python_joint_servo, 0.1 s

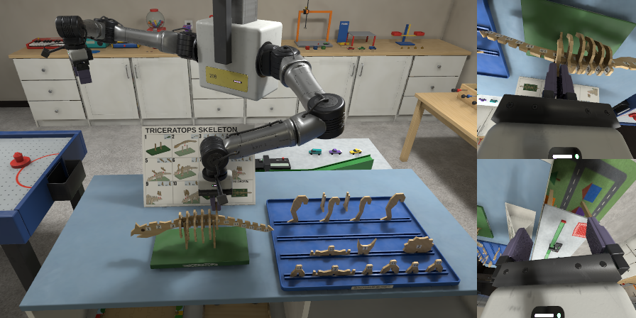R joints 106 68 -90 108 -80 102 -116, 463 -388 420, 0 0 -100, -40 -91 0, 94. L joints 82 50 -96 94 83 -79 -97, 548 295 188, 0 1 -100, 61 -79 0, 5. Torso joints 453. Base. Camera 1126 765 813, -70 -47 -53, -56 83 0
right.servo_j([1.849, 1.191, -1.567, 1.877, -1.390, 1.786, -2.019])
right.gripper.move(0.094)
left.servo_j([1.430, 0.867, -1.675, 1.647, 1.457, -1.372, -1.689])
left.gripper.move(0.005)
torso.move(0.453)
base.move(0.000, 0.000, 0.000)

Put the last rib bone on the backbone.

left.servo_j([1.423, 0.865, -1.676, 1.643, 1.453, -1.366, -1.689])
left.gripper.move(0.000)
